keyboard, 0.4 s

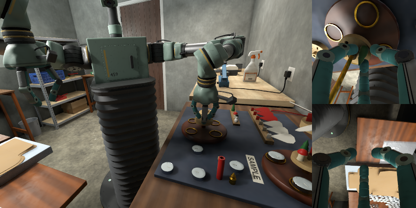R -343 109 390, 0 100 0, -72 0 -69, 31, tips 0 -23 146, 20 12 147, -20 12 146. L 177 257 506, 7 97 24, -28 25 -92, 25, tips 0 21 147, 18 -10 147, -17 -10 147. Base. Camera 352, -2 35 94, 100 6 0

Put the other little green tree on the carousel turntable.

R> x1 L> r8 s1
